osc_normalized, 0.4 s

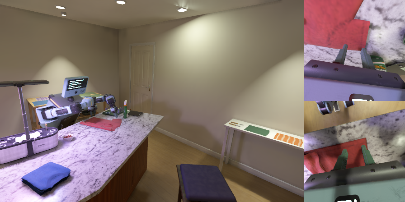R 341 128 40, 0 -3 -100, 0 100 -3, 40. L 633 206 51, 34 10 -94, -32 95 -1, 38. Base. Camera 1607 -1334 727, -32 92 -25, 94 34 5

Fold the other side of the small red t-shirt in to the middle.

[-0.003, 0.056, -0.073, 0.027, -0.006, 0.000, 0.28, 0.041, 0.067, -0.100, -0.003, 0.002, 0.249, 0.30, 0.000, 0.000, 0.000]
